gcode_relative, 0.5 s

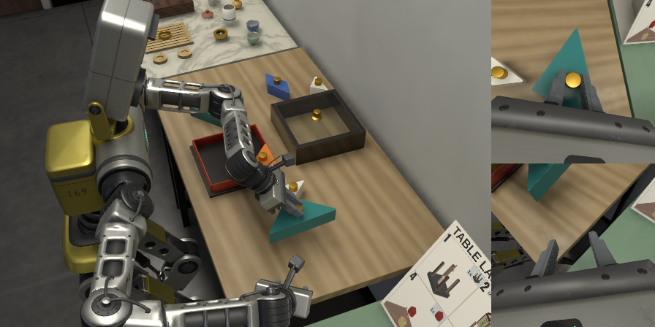R 366 -410 157, 35 61 -71, 87 -50 0, 51. L 452 -168 131, 63 -14 -77, -22 -98 0, 24. Base. Camera 170 -1044 1192, 13 70 -70, 98 -22 -4

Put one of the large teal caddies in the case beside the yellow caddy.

T2 G91 G1 X-34.1 Y69.9 Z20.7 A-0.1 B0.0 C-20.3 S9.9
